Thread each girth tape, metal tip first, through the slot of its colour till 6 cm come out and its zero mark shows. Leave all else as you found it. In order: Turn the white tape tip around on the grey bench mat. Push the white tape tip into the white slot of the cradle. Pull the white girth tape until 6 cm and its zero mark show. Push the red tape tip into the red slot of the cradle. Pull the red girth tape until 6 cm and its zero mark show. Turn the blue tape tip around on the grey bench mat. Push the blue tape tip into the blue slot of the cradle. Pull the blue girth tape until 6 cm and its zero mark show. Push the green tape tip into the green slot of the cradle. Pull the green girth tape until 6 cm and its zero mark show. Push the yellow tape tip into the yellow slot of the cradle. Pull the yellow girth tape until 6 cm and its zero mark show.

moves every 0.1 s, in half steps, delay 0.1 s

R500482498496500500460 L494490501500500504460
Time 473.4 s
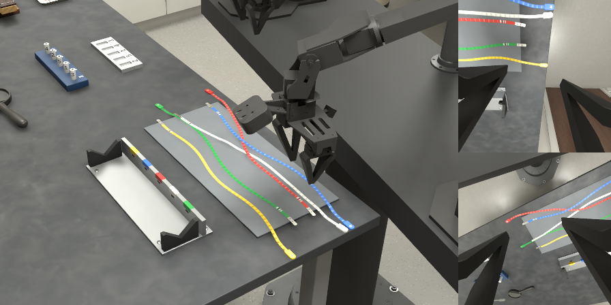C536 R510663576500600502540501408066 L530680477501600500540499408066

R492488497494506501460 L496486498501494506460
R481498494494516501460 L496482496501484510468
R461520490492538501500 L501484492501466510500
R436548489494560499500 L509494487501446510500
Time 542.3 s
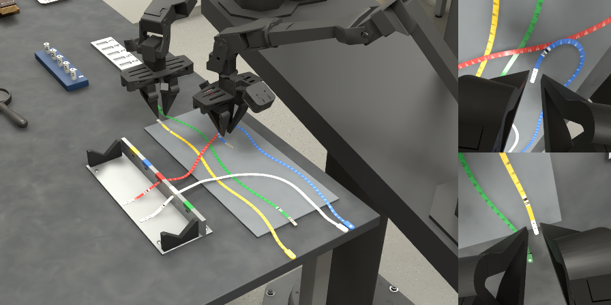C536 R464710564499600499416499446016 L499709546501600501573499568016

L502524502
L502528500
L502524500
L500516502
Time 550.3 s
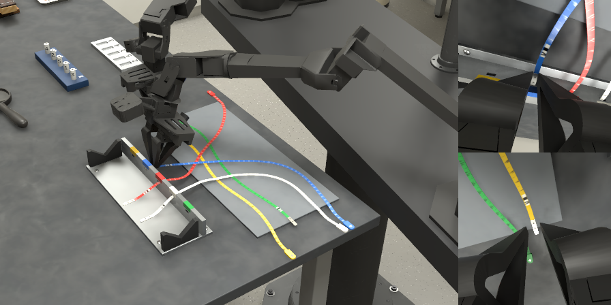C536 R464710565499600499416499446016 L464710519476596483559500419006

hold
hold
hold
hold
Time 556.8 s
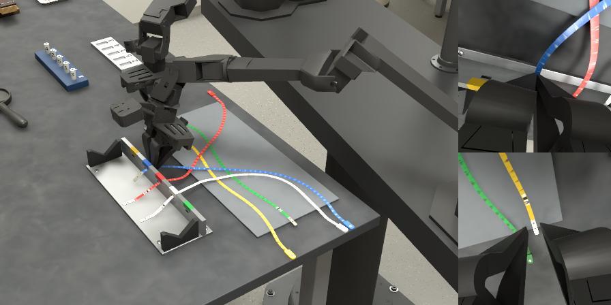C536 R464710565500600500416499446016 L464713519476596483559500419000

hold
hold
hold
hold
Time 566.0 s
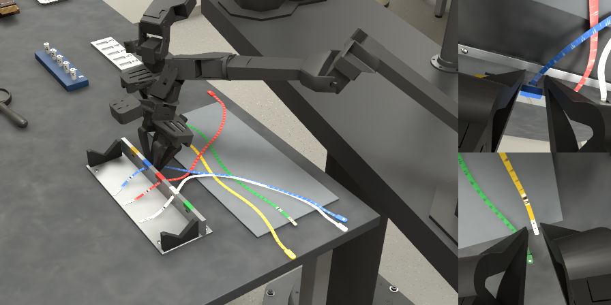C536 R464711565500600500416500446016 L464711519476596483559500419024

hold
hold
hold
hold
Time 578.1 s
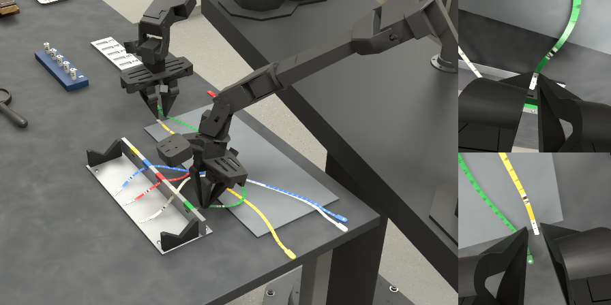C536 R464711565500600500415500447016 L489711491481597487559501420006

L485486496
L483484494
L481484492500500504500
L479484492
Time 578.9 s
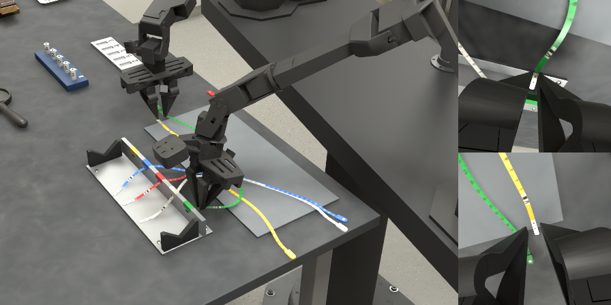C536 R464711565500600500415500447016 L487711490481597487559500419006

hold
hold
hold
hold
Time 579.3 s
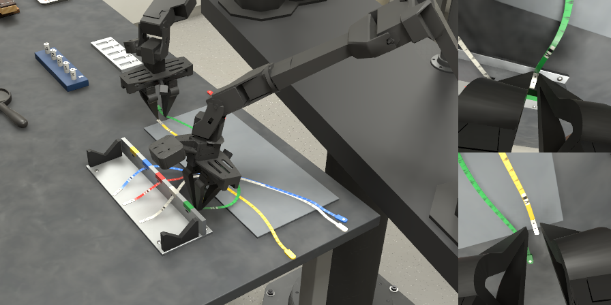C536 R464711565500600500415500447016 L486711489481597487559500419006

hold
hold
hold
hold
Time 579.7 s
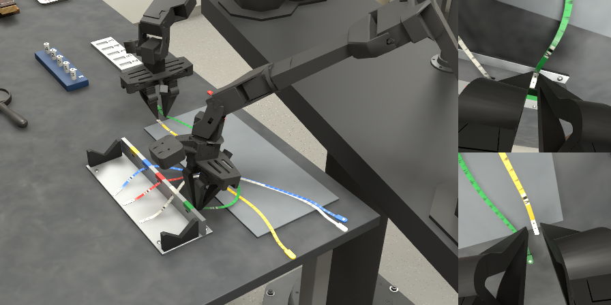C536 R464711565500600500415500447016 L486711489481597487559500419006

hold
hold
hold
hold
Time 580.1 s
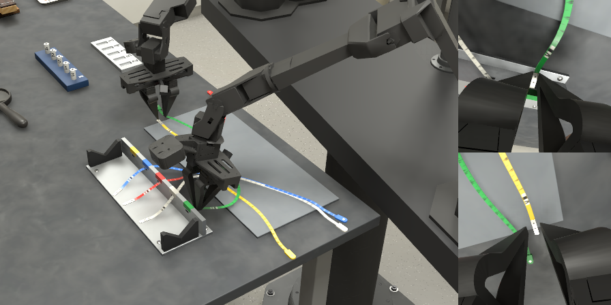C536 R464711565500600500415500447016 L486711489481597487559500419006

hold
hold
L488484499
hold
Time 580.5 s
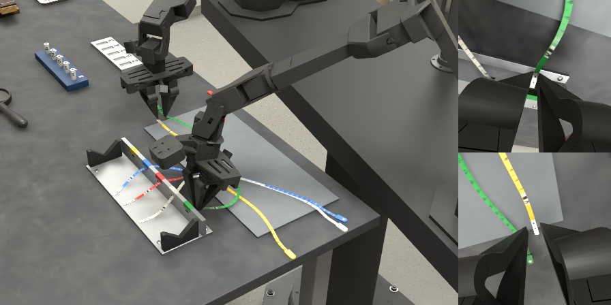C536 R464711565500600500415500447016 L486711489481597487559500419006

hold
L486484498
L483482496
L481480494
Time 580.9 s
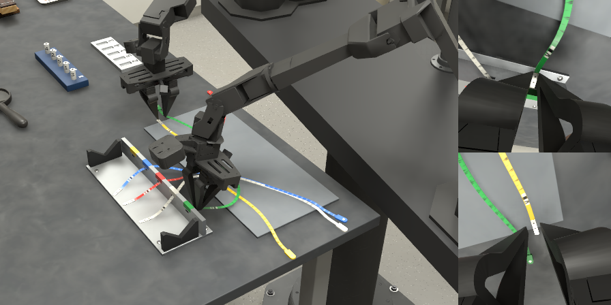C536 R464711565500600500415500447016 L486711489481597487559500419006

L479480492501500506500
hold
hold
L486484498
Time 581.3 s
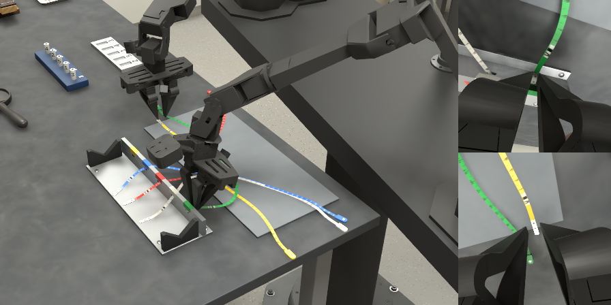C536 R464711565500600500415500447016 L485710488481597487559501419006

hold
hold
hold
hold
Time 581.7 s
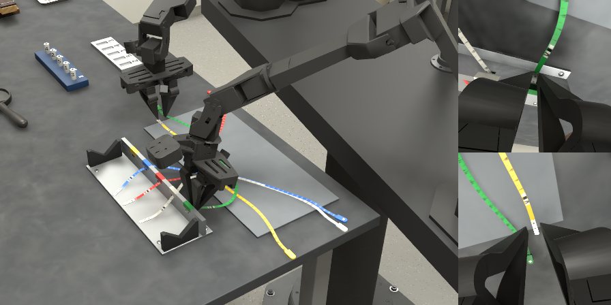C536 R464711565500600500415500447016 L485710488481597487559501419006

hold
hold
hold
L490480501
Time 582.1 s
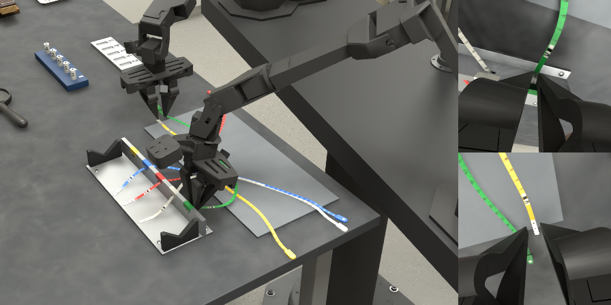C536 R464711565500600500415500447016 L485710488481597487559501419006

hold
hold
hold
L490480501501500506519
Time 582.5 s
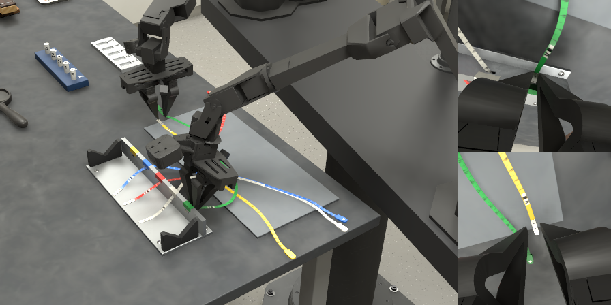C536 R464711565500600500415500447016 L485710488481597487559501419006

hold
hold
hold
hold
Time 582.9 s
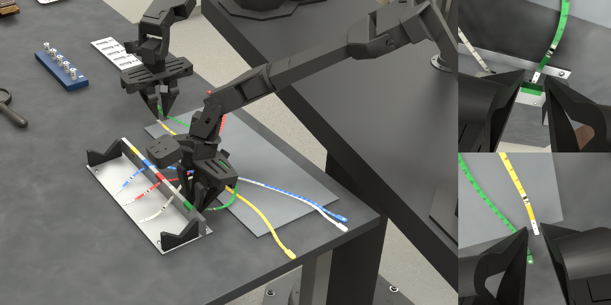C536 R464711565500600500415500447016 L485710488481597487559501419025

hold
hold
hold
hold
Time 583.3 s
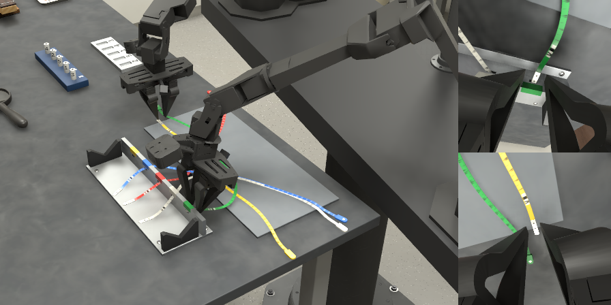C536 R464711565500600500415500447016 L485710488481597487559501419025

hold
hold
hold
hold
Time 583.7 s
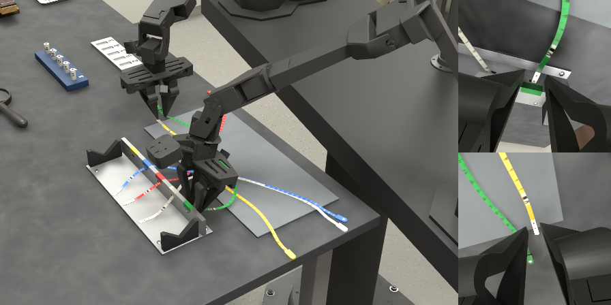C536 R464711565500600500415500447016 L485710488481597487559501419025

L492480501
L494478505501504506500
L501476508501506508500
L514482515
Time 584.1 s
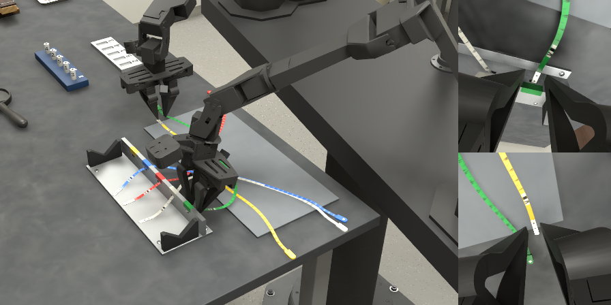C536 R464711565500600500415500447016 L485710488481597487559501419025

L520482520
L520478522
L518476518501500510500
L509472511
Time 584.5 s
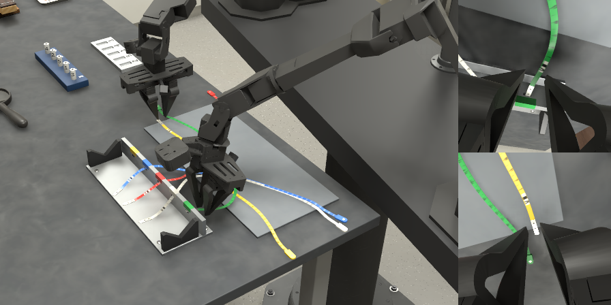C536 R464711565500600500415500447016 L490713490481597487557501418025

hold
L492468505501500508500
hold
hold
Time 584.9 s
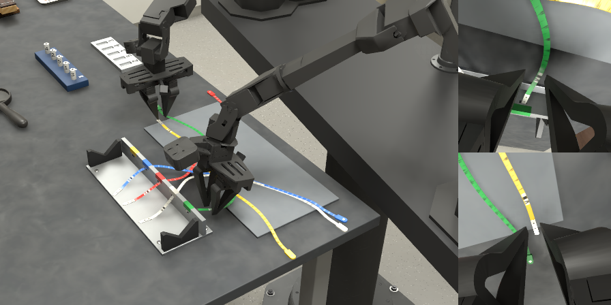C536 R464711565500600500415500447016 L492713491480597487558501418025

L488468503501500508475
hold
hold
hold
L488466505
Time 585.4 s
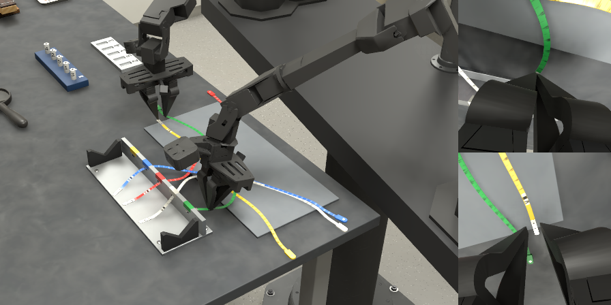C536 R464711565500600500415500447016 L492713491480597487558501419000

L485458514501498508500
L482448520
L480446522501498510500
L478450516
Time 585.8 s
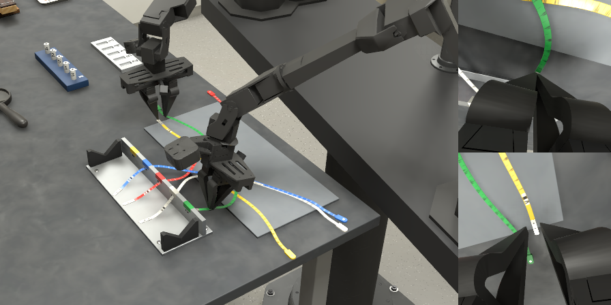C536 R464711565500600500415500447016 L492713492481597486559500419000

L474466503501500508500
L469480489500500504500
L459482478
L455488471
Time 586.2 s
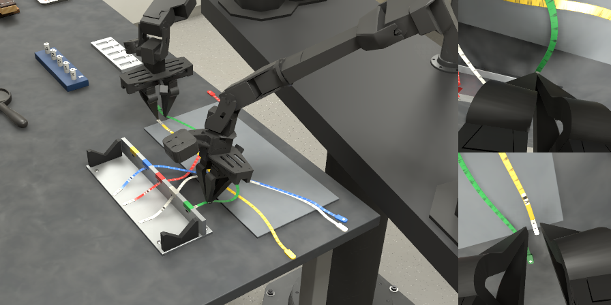C536 R464711565500600500415500447016 L490710493480597486559501419000

L457486472
L461482478
hold
L481484496502500504524
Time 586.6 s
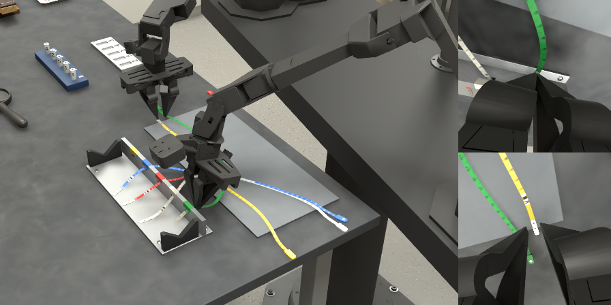C536 R464711565500600500415500447016 L485711488481597486559500419000

L486484499
hold
hold
hold
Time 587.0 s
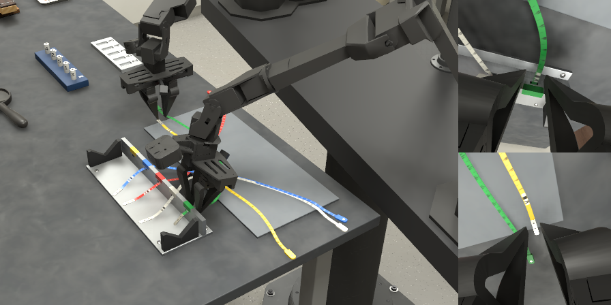C536 R464711565500600500415500447016 L485710488481597487559501419024

hold
hold
hold
hold
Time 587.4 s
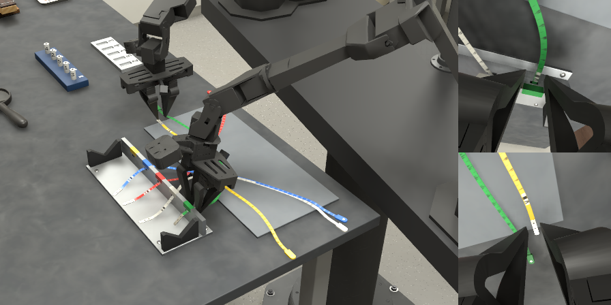C536 R464711565500600500415500447016 L485710488481597487559501419024

hold
hold
hold
hold
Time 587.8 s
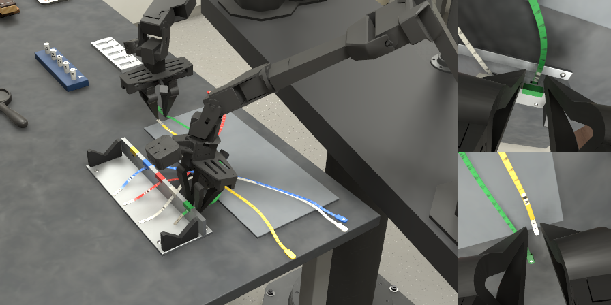C536 R464711565500600500415500447016 L485710488481597487559501419024

hold
hold
hold
hold
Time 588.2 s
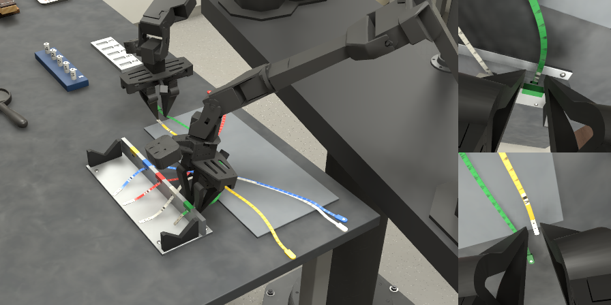C536 R464711565500600500415500447016 L485710488481597487559501419024

hold
hold
hold
hold
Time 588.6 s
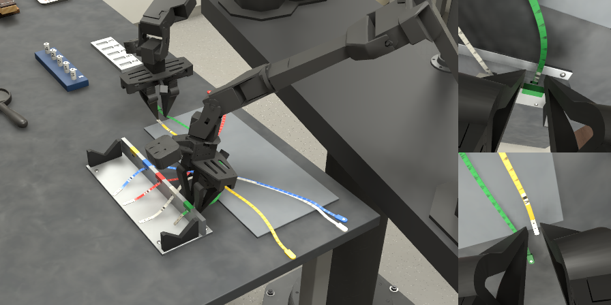C536 R464711565500600500415500447016 L485710488481597487559501419024

hold
L501480508501498506500
L512474517501496508500
L523474526501492508500
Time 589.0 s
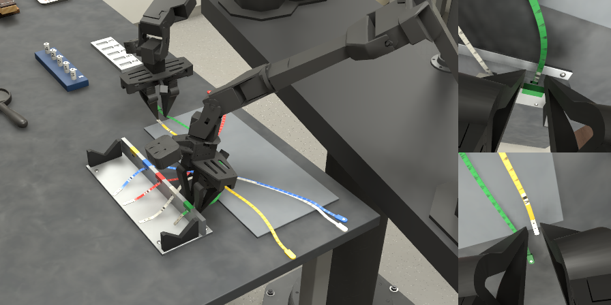C536 R464711565500600500415500447016 L485711488481597487560501420024

L523466532501490510476
L515464527
hold
hold
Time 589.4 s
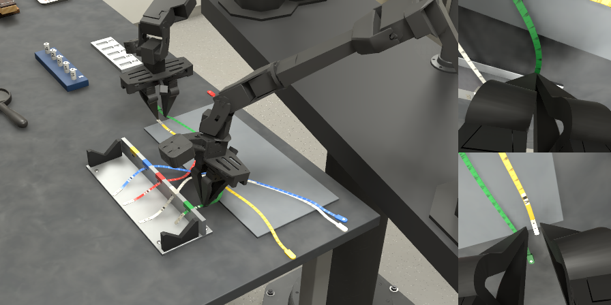C536 R464711565500600500415500447016 L490711492482597486564501423000

hold
L490470505501506508500
L493472507501512508500
L493472507501514508500
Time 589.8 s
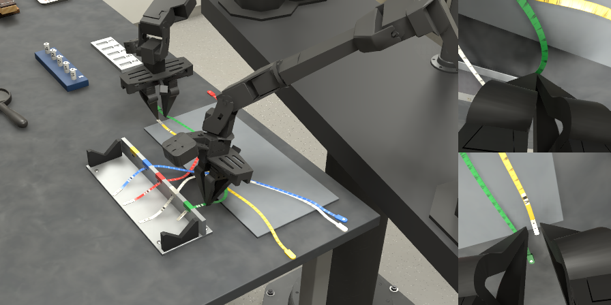C536 R464711565500600500415500447016 L491712492482597486563501422000

hold
L484476498501504506500
L475482489
L462480480500500504500
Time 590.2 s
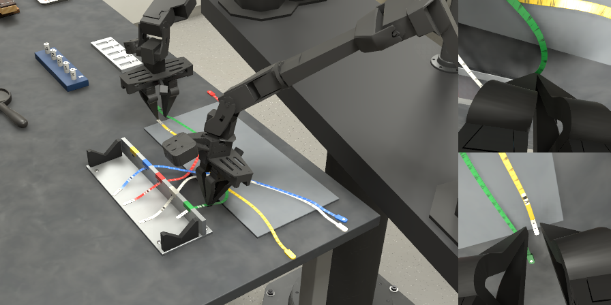C536 R464711565500600500415500447016 L491712493481597486559500419000

L453482473
L457484474
L464484482
L475484491
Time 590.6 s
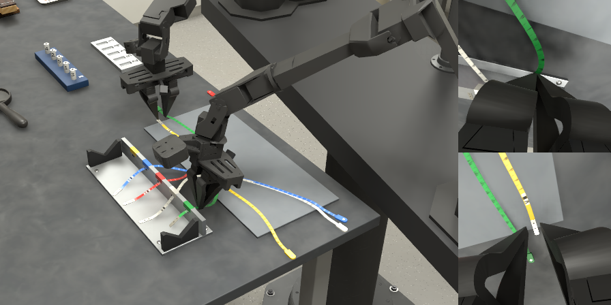C536 R464711565500600500415500447016 L486711488481597486559500419000

L481484496502500504524
hold
hold
L488486497
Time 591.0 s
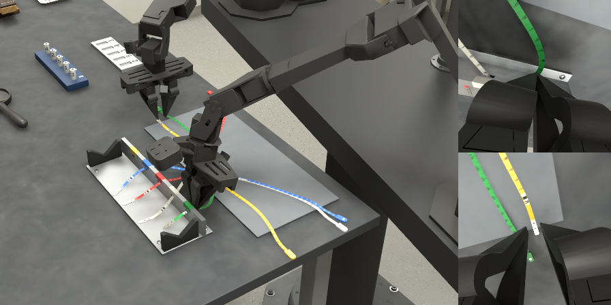C536 R464711565500600500415500447016 L485711488481597487559500419000

hold
hold
hold
hold
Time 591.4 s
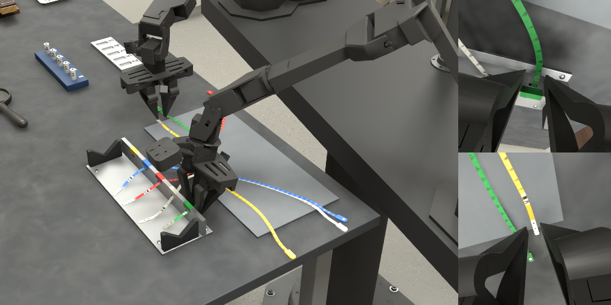C536 R464711565500600500415500447016 L485711488481597487559501419024

hold
hold
hold
hold
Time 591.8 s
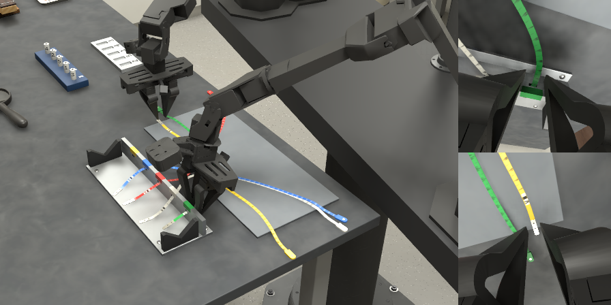C536 R464711565500600500415500447016 L485711488481597487559501419024

hold
hold
hold
hold
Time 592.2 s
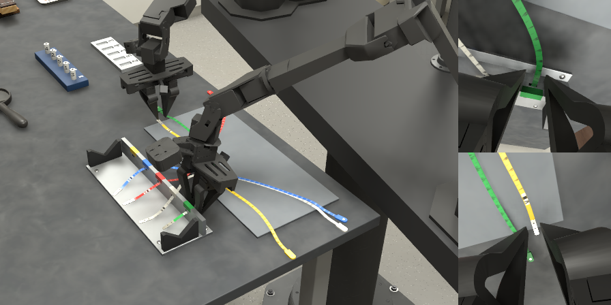C536 R464711565500600500415500447016 L485711488481597487559501419024

hold
hold
hold
hold
